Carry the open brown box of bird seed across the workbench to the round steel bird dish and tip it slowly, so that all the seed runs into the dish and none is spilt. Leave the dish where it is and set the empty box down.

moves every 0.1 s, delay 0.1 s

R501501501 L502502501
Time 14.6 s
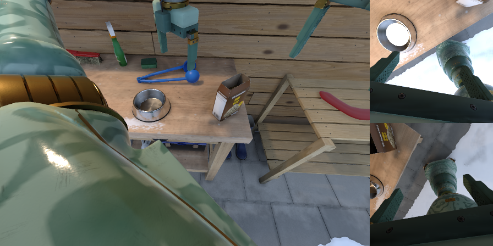C554 R559538305500600500567500426110e585494239 L493562352499600500566500425110e424518347

L504505501500501500500
L509510500e500506502
L517519498502502498500e503511505
L525531496504503495500e507515507
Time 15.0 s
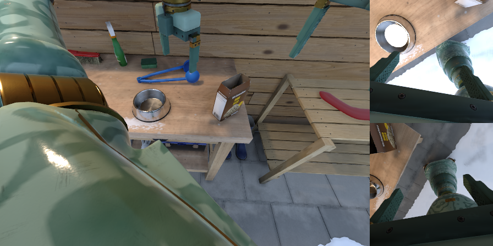C554 R559538305500600500567499426110e585494239 L496566351500600501565500424110e426519348

L531540496507504491500e505515506
L534546495510504488500
L533547496512503485500
L531545497512503484500
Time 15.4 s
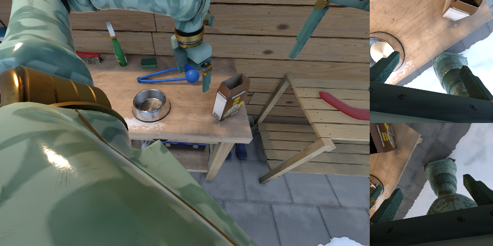C554 R559538305500600500567499426110e585494239 L509584349515598513561501421110e431524352

L528541498512503483500
L525538499512503482500
L522535501512502482500
Re500497497 L519532502512502482500e495528500
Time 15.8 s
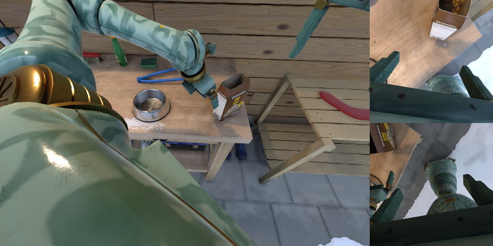C554 R559538305500600500567499426110e585494239 L519599349538588528559501419110e433532354

L516529503511502483500e494528498
L513526505511501484500
L510519504509501487500
L507513502506501491500
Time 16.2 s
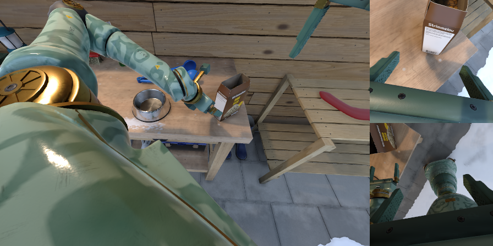C554 R559538305500600500567499426110e585494239 L524609350556573539558500418110e434541354

L504507502503501495500
hold
hold
hold
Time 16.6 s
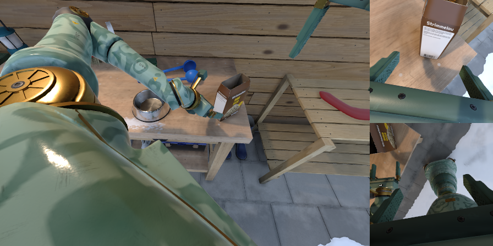C554 R559538305500600500567500426110e585494239 L525611350559569541557500418110e433542354

hold
hold
L502503501
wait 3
L504502504501500498500
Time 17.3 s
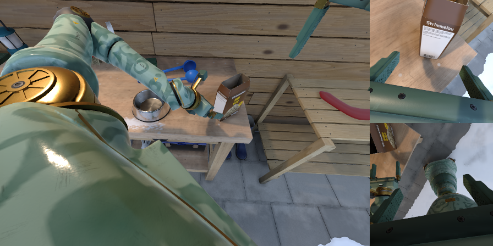C554 R559538305500600500567500426110e585494239 L525611350559569541557500418110e434542354

L508503507503500496500
L515504511506500492500
L521505514508500489500
L525506517510500486500
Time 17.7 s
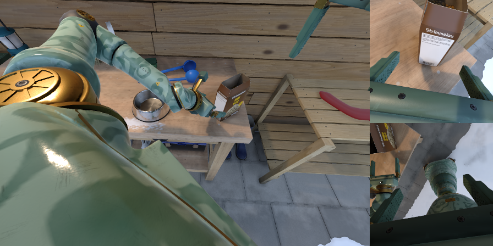C554 R559538305500600500567500426110e585494239 L531612354566560546557500418110e437545355

L527506518511500485500
L526506518511501484500e517519501
L526506518510501485497e518517501
L523507515507500490500
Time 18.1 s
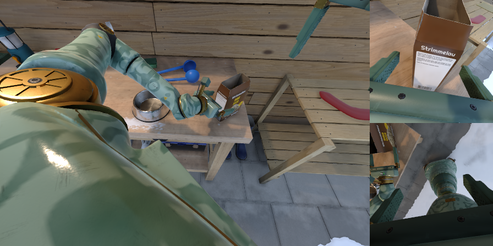C554 R559538305500600500567499426110e585494239 L541614362577536553557500418109e446553356

L520507513503500495497
L514505510501500498497
L509504506501500499497
L504503503500500500497
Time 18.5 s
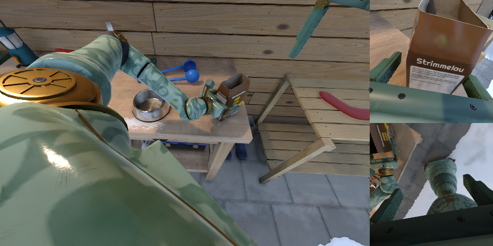C554 R559538305500600500567499426110e584494239 L547616365578531554557500418103e451556356

L502502502500500500497
L501502501500500500497
L501502501500500500497
L501502501500500500497
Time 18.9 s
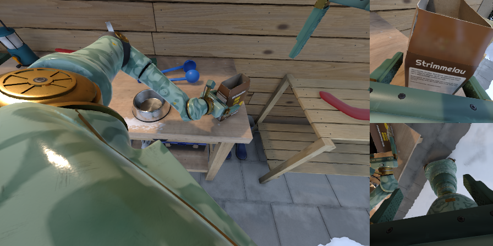C554 R559538305500600500567500426110e585494239 L548616366579531554557500418097e451556356

L501501501500500500497
L501502500500500500497
L501502500500500500497
L501502501500500501497
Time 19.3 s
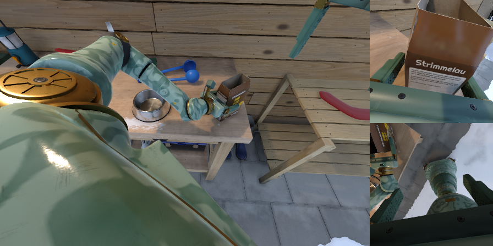C554 R559538305500600500567500426110e585494239 L547616366579530554557500418091e451556356

L501501501500500501497
L501501501500500500497
L501502501500500500497
L501502501500500500497
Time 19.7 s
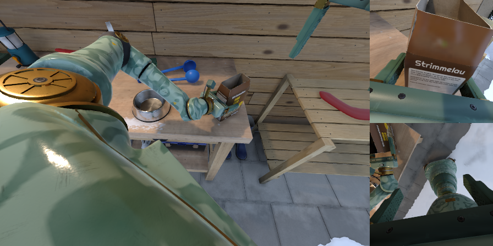C554 R559538305500600500567500426110e585494239 L548616366578531554557500418085e451556356

L501502500500500500497
L501502500500500500497
L501502501499500500497
L501501501499500500497
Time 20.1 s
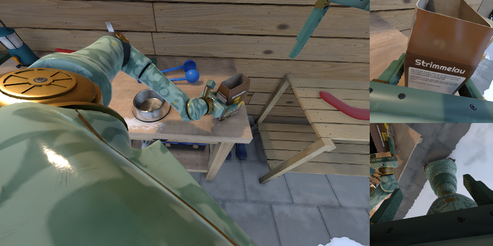C554 R559538305500600500567500426110e585494239 L548616366578531554557500418079e451556356

L501501501500500500497
L501502501500500500497
L501502501500500500497
L501502501500500500497
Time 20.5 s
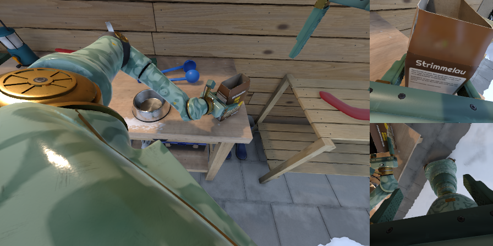C554 R559538305500600500567500426110e585494239 L548616366578531554557500418073e451556356

L501501500500500500497
L501501500500500500497
L501502501500500500497
L501502501500500500497
